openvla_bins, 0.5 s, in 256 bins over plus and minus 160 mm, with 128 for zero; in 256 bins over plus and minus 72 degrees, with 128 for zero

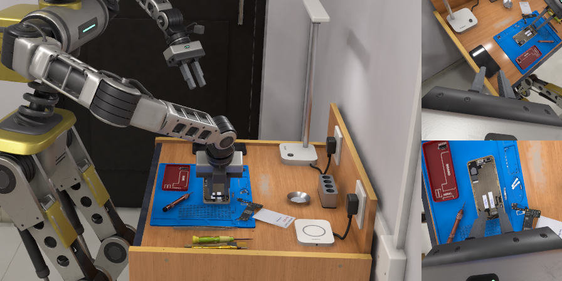R 19 122 1755, -2 67 74, 100 1 2, 28. L -41 -167 2053, 38 92 -12, -75 23 -62, 28. Base. Camera 825, 3 -92 -38

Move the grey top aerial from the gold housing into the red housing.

115 118 135 122 128 128 61 128 128 128 128 128 128 64 128 128 128
